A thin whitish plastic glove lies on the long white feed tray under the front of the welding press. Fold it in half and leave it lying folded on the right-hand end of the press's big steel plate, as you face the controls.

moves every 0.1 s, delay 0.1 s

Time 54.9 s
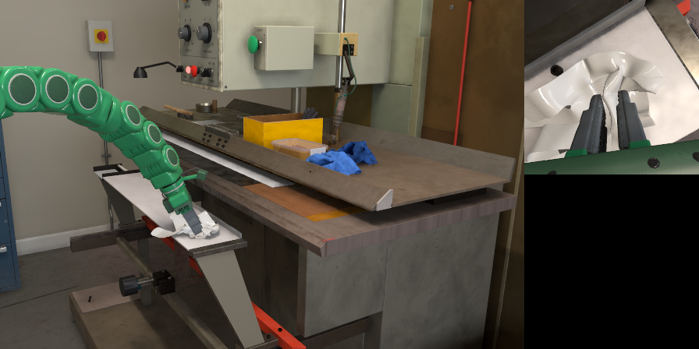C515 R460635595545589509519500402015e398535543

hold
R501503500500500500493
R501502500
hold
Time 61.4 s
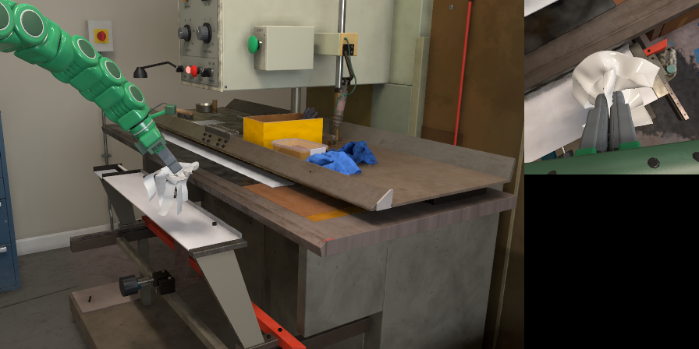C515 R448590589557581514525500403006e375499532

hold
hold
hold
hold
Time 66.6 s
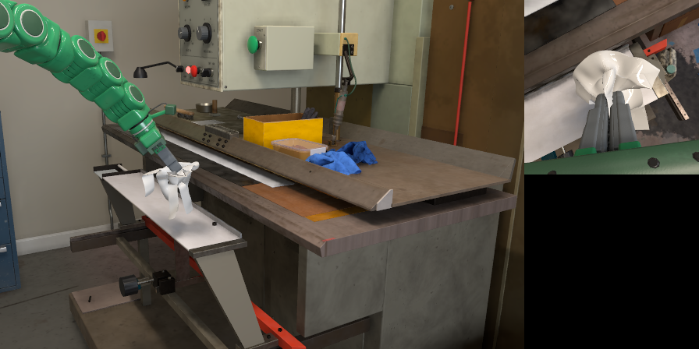C515 R448590589557581514525500403006e375499532

hold
hold
hold
hold
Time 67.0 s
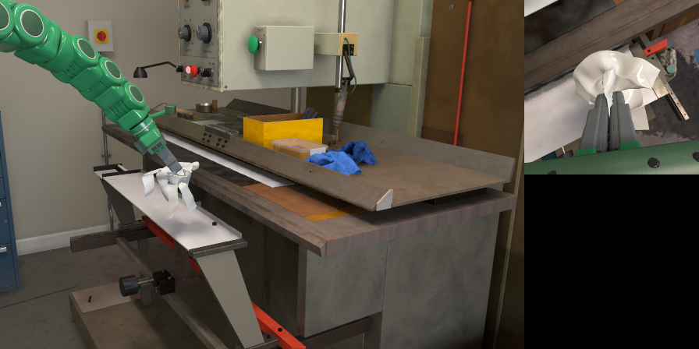C515 R448590589557581514525500403006e375499532

hold
hold
hold
hold
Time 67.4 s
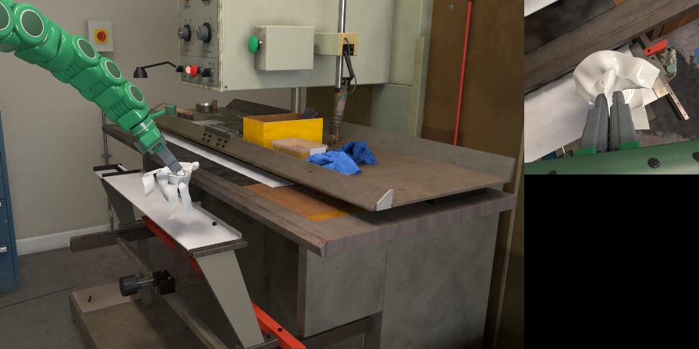C515 R448590589557581514525500403006e375499532

hold
hold
hold
hold
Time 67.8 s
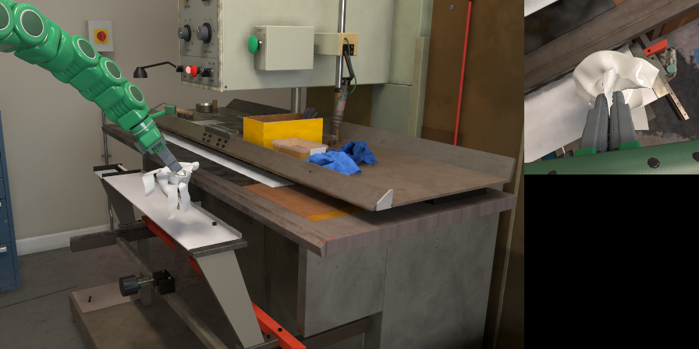C515 R448590589557581514525500403006e375499532

hold
hold
hold
hold
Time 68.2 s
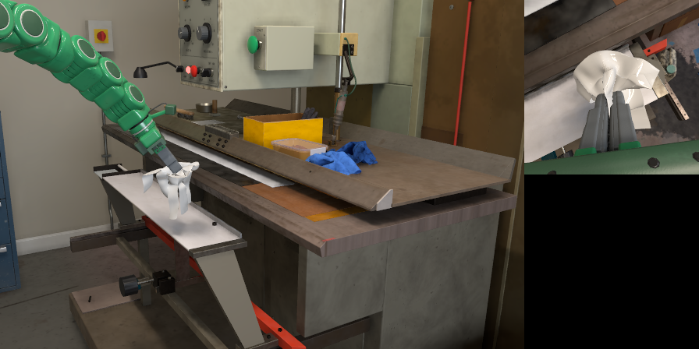C515 R448590589557581514525500403006e375499532

hold
hold
hold
hold
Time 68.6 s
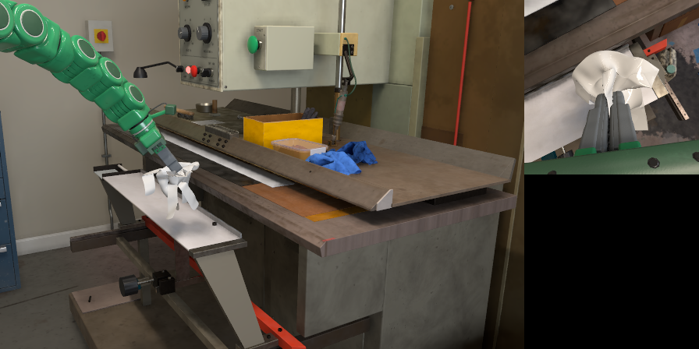C515 R448590589557581514525500403006e375499532

hold
hold
hold
hold
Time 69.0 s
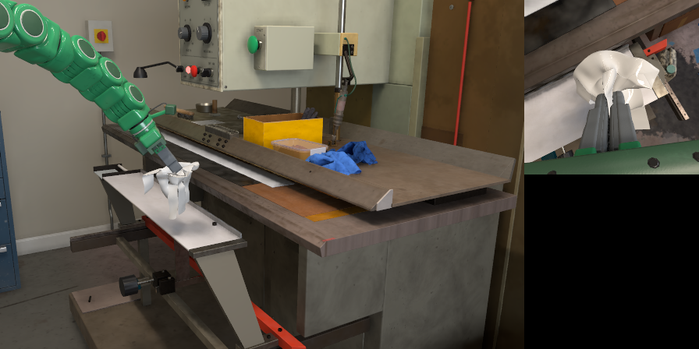C515 R448590589557581514525500403006e375499532

hold
hold
hold
hold
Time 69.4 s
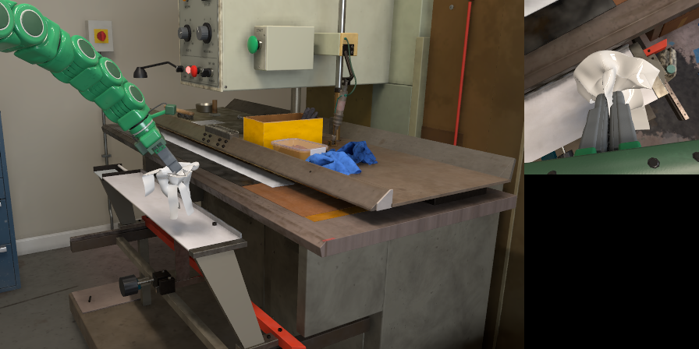C515 R448590589557581514525500403006e375499532

hold
hold
hold
hold
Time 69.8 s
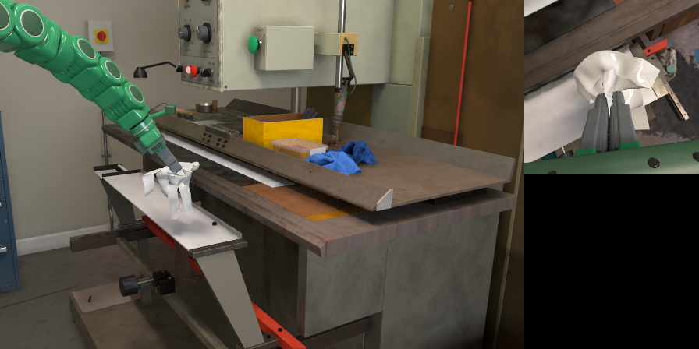C515 R448590589557581514525500403006e375499532

hold
hold
hold
hold
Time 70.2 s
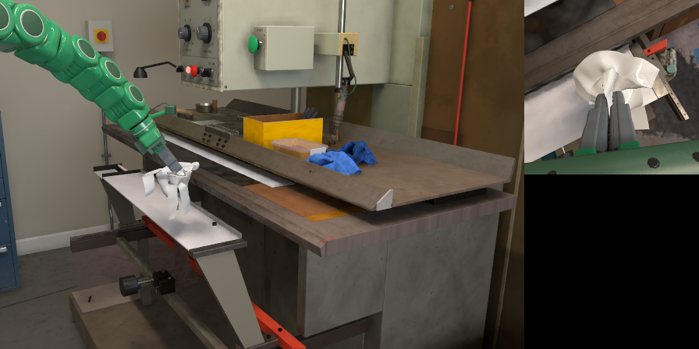C515 R448590589557581514525500403006e375499532

hold
hold
hold
hold
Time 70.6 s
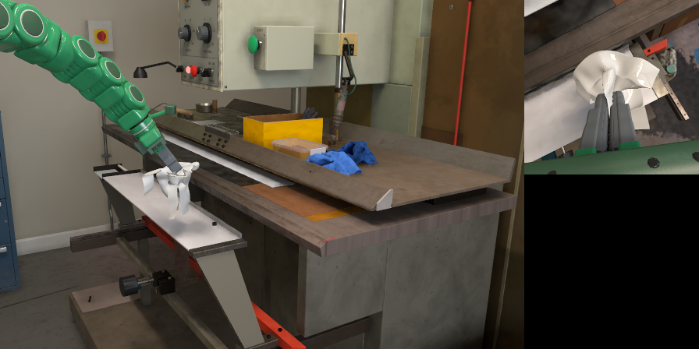C515 R448590589557581514525500403006e375499532

hold
hold
hold
hold
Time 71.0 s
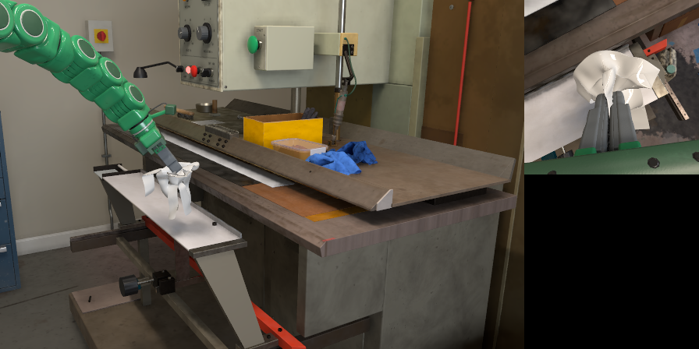C515 R448590589557581514525500403006e375499532

hold
hold
R502497497503502501500
R504494493507504501500
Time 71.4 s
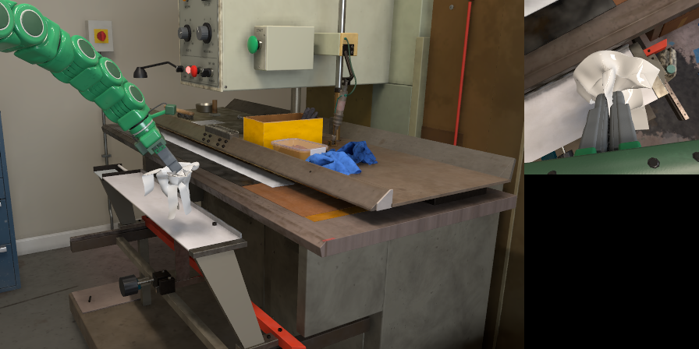C515 R448589589557581515525500403006e376498531

R507490489511506501500
R508488486513507502500
R510486483514508502500
R511484483516509502500
